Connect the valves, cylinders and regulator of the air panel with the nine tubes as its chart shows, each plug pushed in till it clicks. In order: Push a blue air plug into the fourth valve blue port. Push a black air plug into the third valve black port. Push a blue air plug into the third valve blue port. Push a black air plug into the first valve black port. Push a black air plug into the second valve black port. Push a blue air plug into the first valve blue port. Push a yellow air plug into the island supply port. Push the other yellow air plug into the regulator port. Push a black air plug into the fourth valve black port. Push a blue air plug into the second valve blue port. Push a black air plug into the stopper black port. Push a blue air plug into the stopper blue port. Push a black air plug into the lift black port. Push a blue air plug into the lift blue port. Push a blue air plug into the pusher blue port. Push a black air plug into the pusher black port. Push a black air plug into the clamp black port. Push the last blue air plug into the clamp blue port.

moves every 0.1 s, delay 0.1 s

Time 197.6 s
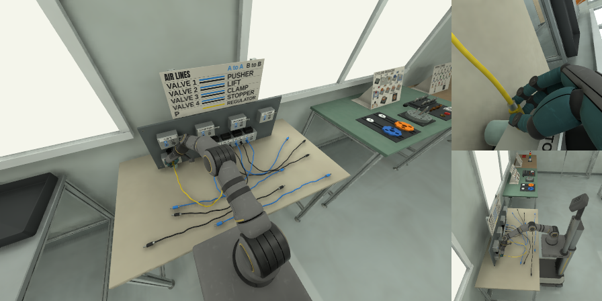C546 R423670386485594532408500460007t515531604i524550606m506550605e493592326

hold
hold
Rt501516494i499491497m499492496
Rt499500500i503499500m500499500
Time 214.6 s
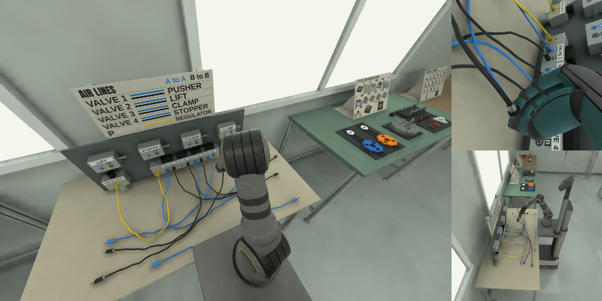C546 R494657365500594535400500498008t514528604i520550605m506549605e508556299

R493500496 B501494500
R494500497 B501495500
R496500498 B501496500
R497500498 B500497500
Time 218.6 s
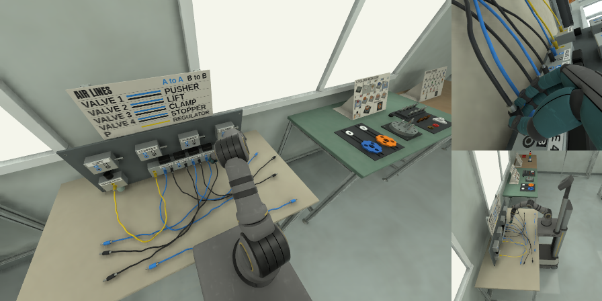C546 R483668389482594529408495461008t514528604i520550605m506548605e503580324

R495506510498495499500
R495505510
R496504510499497500500
R496501509
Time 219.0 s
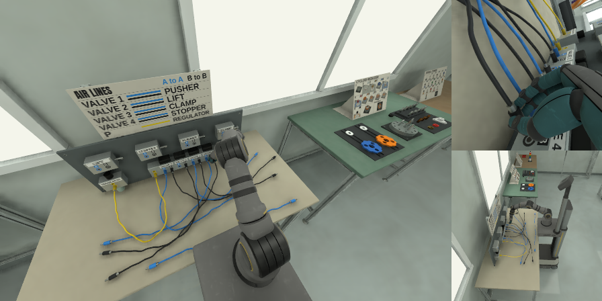C546 R481670392482595527410495457008t514528604i520550605m506548605e503585327

R497500509
R497500507
R498500506
hold
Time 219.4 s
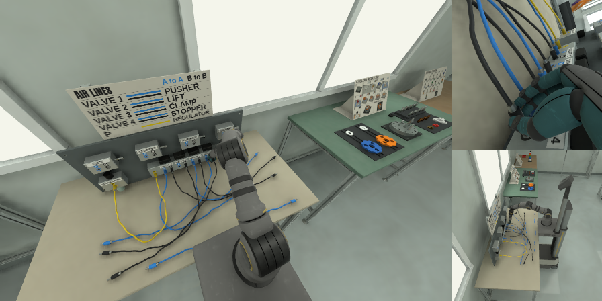C546 R480670394481595526410494456008t514528604i520550605m506548605e503587328

hold
hold
hold
R499500505500499500500t501526488i498487494m498488494
R498500508500498500500t501527487i497486494m498487493
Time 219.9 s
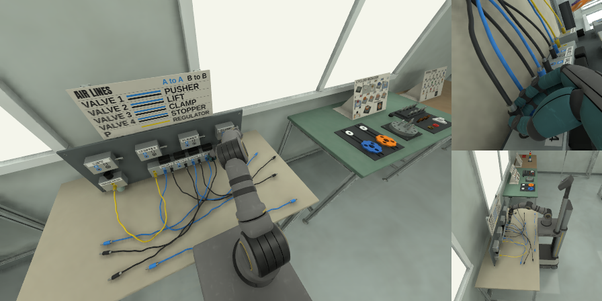C546 R480670395481595526410494456008t514529604i521550605m505548605e503588329

R497500511500497500500t501528487i497485494m498486494
R497500512500497500500
R497500514501497500500
R497500515501497500500i496483492m503488494
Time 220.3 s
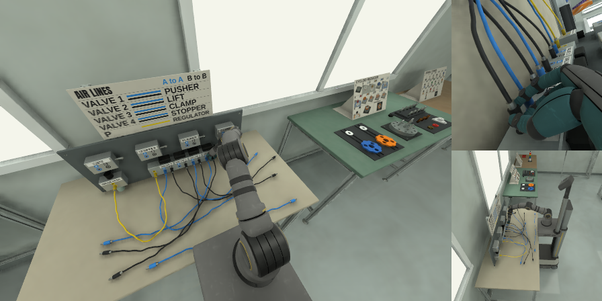C546 R479669397480595525412494453006t517530604i521552606m500547606e504591331

R497501513
Rt499527487i496484494m504486492
R498502505501502500500e495501499
R499501502501505500500
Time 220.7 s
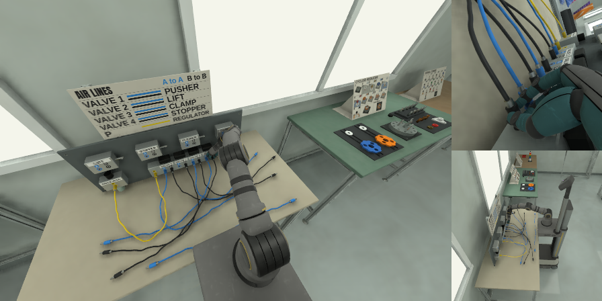C546 R479670398480595524413494451006t518530604i518551605m500547605e504594332

R499501502
hold
hold
hold
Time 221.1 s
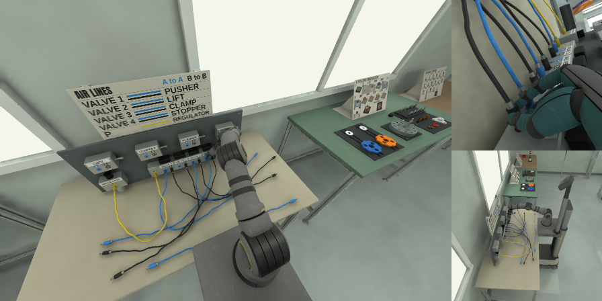C546 R479670397481595526411494454006t517530604i518550605m500547605e503592330

hold
Rt500521491i499488496m504489495
Rt500508498i500496499m502496499
Rt500499500i500501500m499500500
Rt499499500m497501500
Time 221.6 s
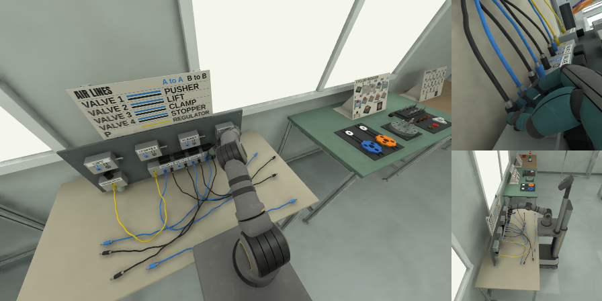C546 R479669397481595526411495454007t519529604i519551606m503547606e503591330

Rt498498500i499502500m498502500
Rt499498500i499502500m498503500
Rt498495500i500505500m499508500
Rt496495500i501504500m501510501
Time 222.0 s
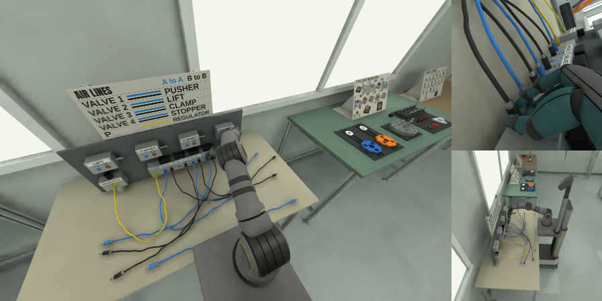C546 R479670397481595526411495455012t517526604i518554606m501548605e503592330

Ri502502500m502511501
Rt497499500m504510502
R500500500m504508501
R501500498500503500500m504503500
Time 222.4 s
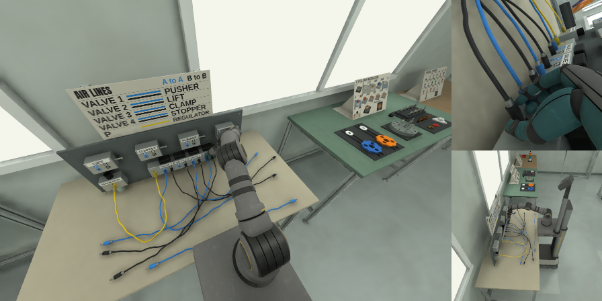C546 R479670397481595526411495455023t513522604i520556606m505560606e503592330

R502500496501505500500m501498500
R503501495501507500500m500496500
R503500494501507500500m499496500
hold
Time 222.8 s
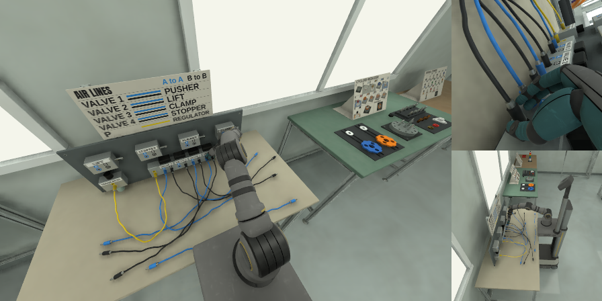C546 R479670396482594528409495459022t513522604i520556606m506558605e502589328

R502500497500503500500
hold
R501500500500501500500
hold
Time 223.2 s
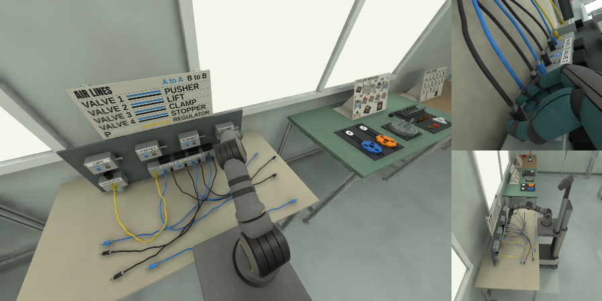C546 R480670396483594529407495463021t513522604i520556606m506556605e502587328

hold
Rt500502500i500496500m500497500
Rt500504500i500494500m500495500
Rt500504500i500493500m500495500
Rt500504500i500493499m500495500
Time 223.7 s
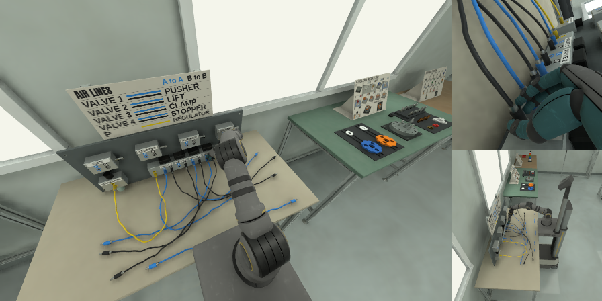C546 R480670396483594529407495463014t513525604i520552606m506552605e502587328

Rt500504500i500499499m500495500
Rt499500500i500497499m500499500
Rt501512496i499492497m499495497
Rt502524490i497485495m499489494
Rt504531484i496482492m499485491
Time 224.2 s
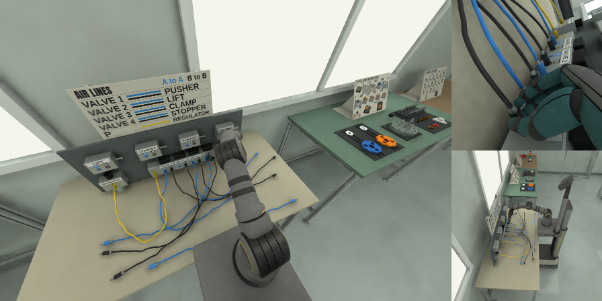C546 R480670396483594529407495463008t513529604i520550606m505550605e502587328

R500500503500499500500
R500500506500498500500i498481492m498485492
R499500508500497500500
R499500511500497500500
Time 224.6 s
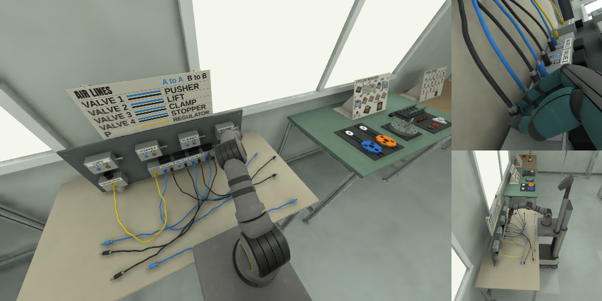C546 R480670396483594528408495461007t514530603i518550606m504549605e502588329

R498500512500497500500
R498501513t501527486i497479491
R498501511501499500500
R499501509
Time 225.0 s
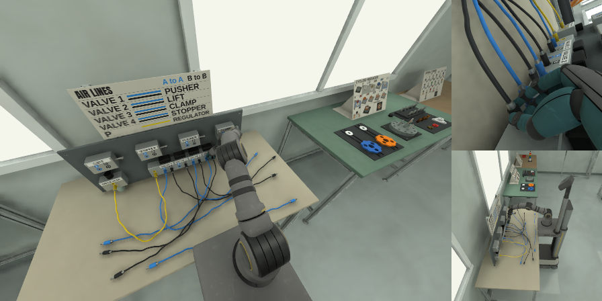C546 R479670398482595527409495458007t517531603i523551606m503549605e503591331

R500502504501502500500t500527486i494481492
R500502500501504500500
R500502499
hold
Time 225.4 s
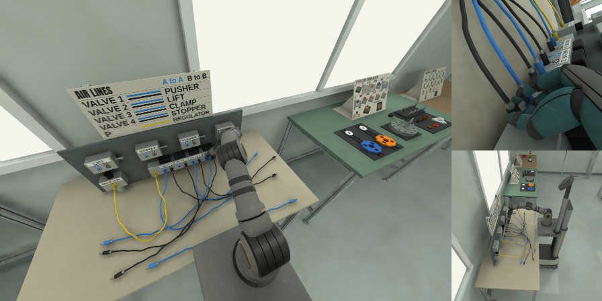C546 R479670398482594528408495460007t517530603i524550606m503549605e503590329

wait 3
Rt500522490i494485494m501488494
Rt500508498i497495499m501496499
Rt500499500i500501500m500501500
Rt500499500i500501500m500502500
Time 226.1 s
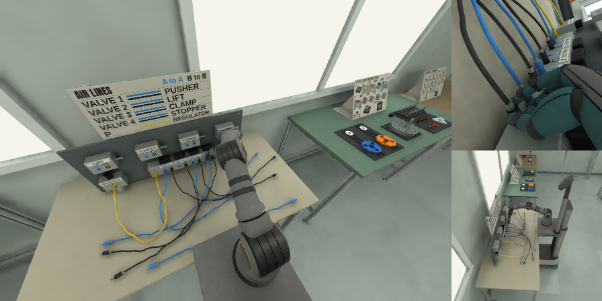C546 R479670397483594528408495461008t517529604i524551606m503549605e503589329

Rt500499500i501502500m499502500
Rt500498499i500502499m499503500
Rt499495500i500506499m500506500
Rt497494500i498505499m501508501
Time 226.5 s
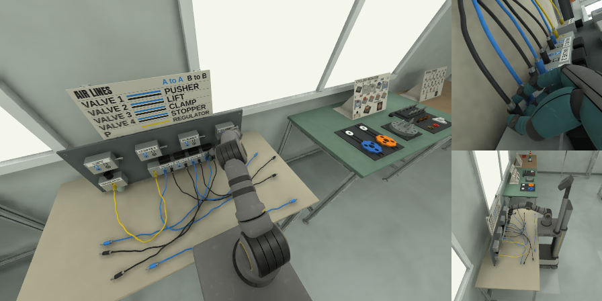C546 R479670397483594528408495461013t517527603i525554606m502552604e503589329

Rt497496501i497503500m502508501
Ri497500500m502506501
R500499500t498500501i497499500m503502501
R501497499m501498500
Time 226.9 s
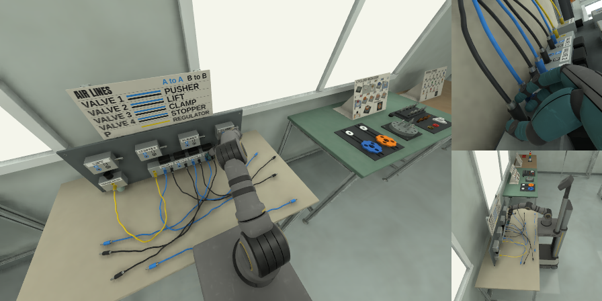C546 R479670397483594528408495461024t514522604i522557606m504560605e503589329

R502493497i499499500m500496500
R505487491
R508480485m500498500
R510475478501500499500
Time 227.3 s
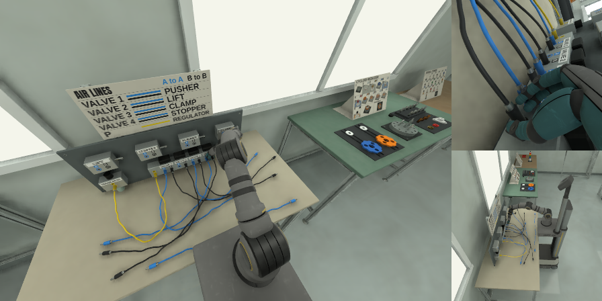C546 R480668396483594528408495461021t513522605i520556606m505557606e503586327

R510472473502500497500
R502474472505500492500
R492479474508500487500
R481489479510500483500e477472463
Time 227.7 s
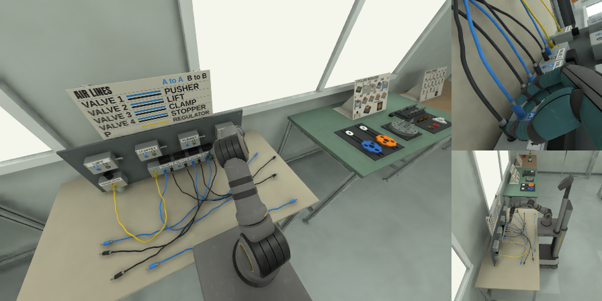C546 R482660389487594532408500461021t513522605i520556606m505556605e501574319

R475499484510501482500e474482468
R474509495509501485500
R476515504507500490500
R481516510504500494500
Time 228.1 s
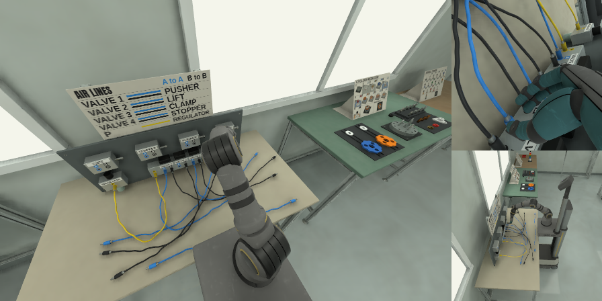C546 R475660385504591542410521463021t513522605i520556606m505556605e494570311

R486513511
R492508508
hold
hold
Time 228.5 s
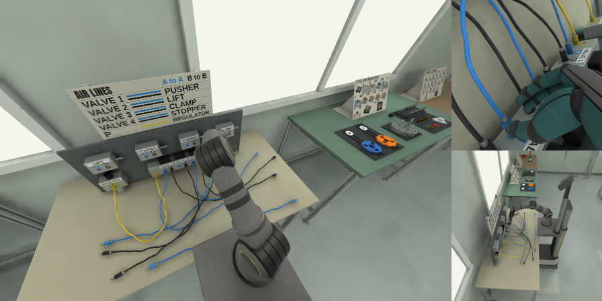C546 R471664388507590543410524463021t513522605i520556606m505556605e491574313

R500500501
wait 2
R500503504
R500507507
R500512511
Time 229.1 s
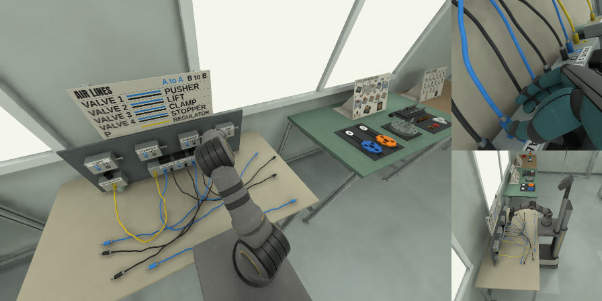C546 R471665389506590543410524463021t513522605i520556606m505556605e491575314

R500516513
R500516511500499500500
R501513508
R501508505
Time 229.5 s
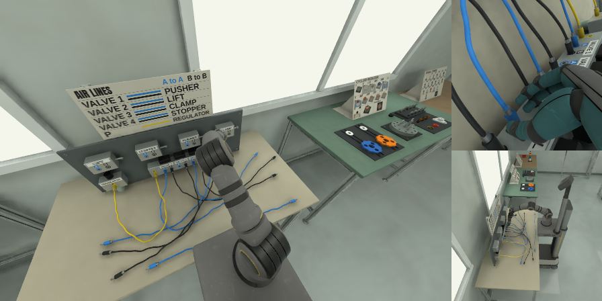C546 R471669392506590543410524463021t513522605i520556606m505556605e491579317

hold
hold
hold
hold
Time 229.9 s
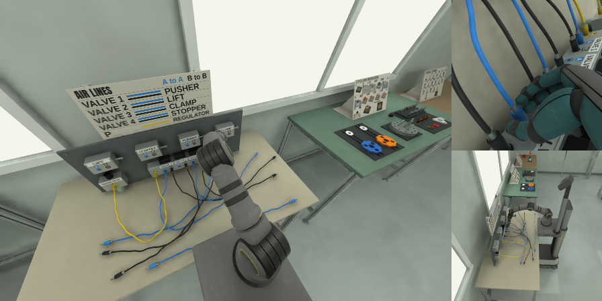C546 R471670393506590543410524463021t513522605i520556606m505556605e491580318

Rt500506500i500494500m500495500
hold
Rt500506500i500494500m500494500
Rt500506500m500494500
Rt500507497i499495498m500497498
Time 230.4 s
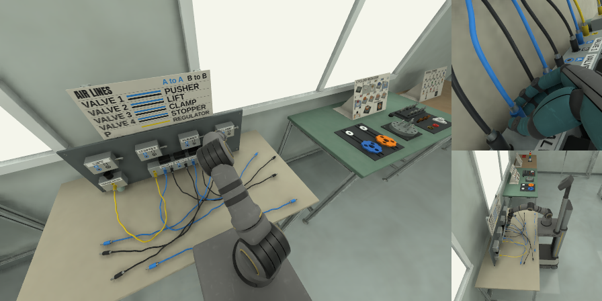C546 R471670393506590543410524463011t513527605i520552606m505551606e491580318

Rt502519492i498490496m499491495
Rt504530485i497484493m499486492
Rt504531484i497483493m499485492
R500499502t504531484
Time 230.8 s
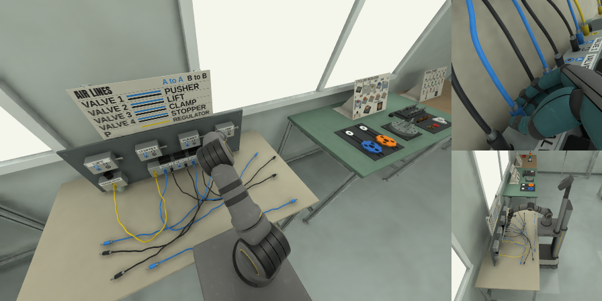C546 R471670393506590543410524463008t513530604i520550605m505550605e491580318

R500499505500498500500
R499499508500497500500
R499500511500496500500
R499500512501496500500
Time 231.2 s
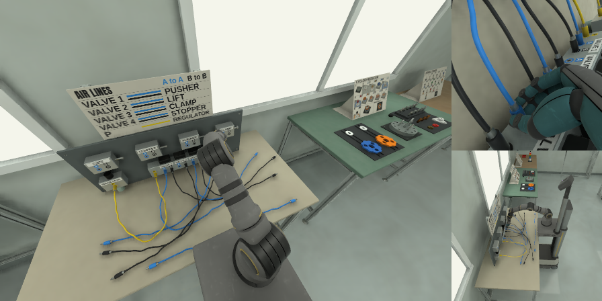C546 R471670394505590543411524460008t514530604i521551606m505550605e491581320

R499500511t502529485i496482492
R499500508501500500500
R500501503501503500500t501529484
R500501500501504500500
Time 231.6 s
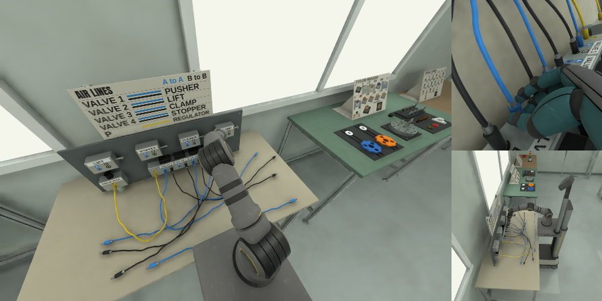C546 R471670395504590543412524459007t517531604i523552606m505550605e492582320

hold
hold
hold
Ri494483493
hold
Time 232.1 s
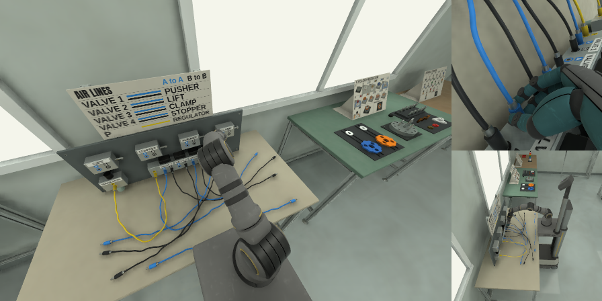C546 R471670394505590544411524461007t516531604i523551606m504550605e491581319

hold
R501500499
R503500496
hold
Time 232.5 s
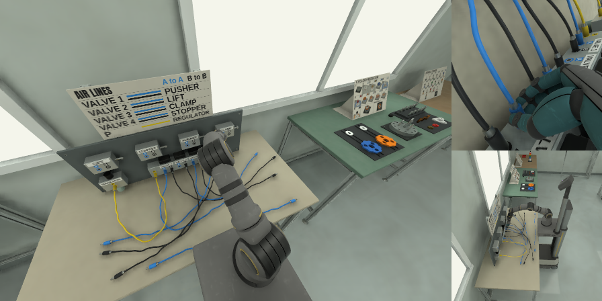C546 R471670393505590544411524461007t514531604i520552606m504550605e492580318

R502500496
hold
R502500497
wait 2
Rt502516494i499491497m500492497
